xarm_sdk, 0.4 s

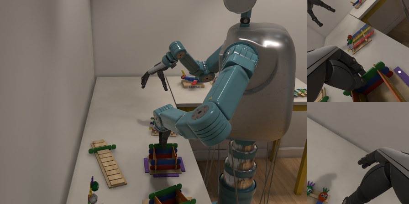R 456 -122 952, 0 0 -100, 100 0 0, 96, tips 15 -12 123, 21 106 124, 4 106 125. L 320 205 839, 3 -7 -100, -38 92 -7, 0, tips 14 -40 125, 24 -54 126, 6 -54 125. Base. Camera 56 1287 1508, 25 -88 -40, -96 -28 2
right.set_servo_cartesian([456.5, -122.0, 951.7, -180.0, 0.0, 90.0])
right.set_gripper_position(850)
right.move_thumb(15.0, -12.0, 123.1)
right.move_index(21.2, 105.6, 124.3)
right.move_middle(4.0, 106.3, 125.3)
left.set_servo_cartesian([319.9, 205.3, 839.0, -175.7, 0.0, -157.9])
left.set_gripper_position(0)
left.move_thumb(14.5, -39.7, 124.6)
left.move_index(24.2, -54.1, 125.6)
left.move_middle(6.1, -54.2, 125.3)
base.move(0.0, 0.0, 0.0)

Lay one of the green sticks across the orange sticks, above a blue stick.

right.set_servo_cartesian([456.8, -121.9, 951.8, -180.0, 0.0, 90.0])
left.set_servo_cartesian([320.0, 205.5, 838.9, -175.7, 0.0, -157.9])
left.set_gripper_position(56)
left.move_thumb(14.6, -36.3, 124.7)
left.move_index(24.1, -57.4, 125.8)
left.move_middle(6.1, -57.6, 125.6)
